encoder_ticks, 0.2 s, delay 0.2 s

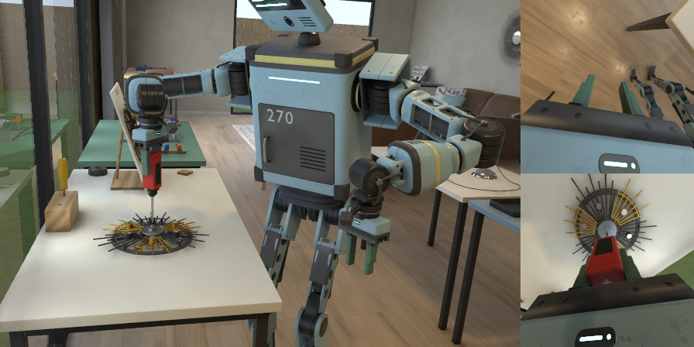R joints 85 57 -75 113 -98 94 -45, 420 -284 216, 0 0 -100, 99 16 0, 42. L joints 74 64 -79 105 74 -79 -159, 419 363 112, 0 1 -100, -36 -93 -1, 45. Torso joints 499. Base. Camera 1413 693 598, -82 -50 -27, -53 84 5
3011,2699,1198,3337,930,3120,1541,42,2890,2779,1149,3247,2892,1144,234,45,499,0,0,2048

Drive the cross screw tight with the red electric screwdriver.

3008,2699,1197,3335,926,3116,1539,32,2890,2779,1148,3247,2892,1144,234,45,499,0,0,2048
